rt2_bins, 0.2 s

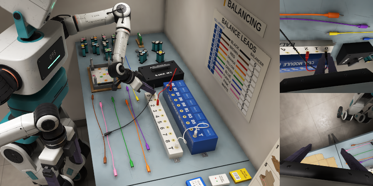R 379 -400 193, 9 0 -100, 0 100 0, 128. L 508 255 66, 55 46 -70, -64 77 -1, 10. Base. Camera 730 -879 982, -19 75 -63, 97 25 0

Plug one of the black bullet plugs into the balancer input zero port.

0 128 128 128 128 128 128 0 128 128 123 128 128 128 254 128 128 128
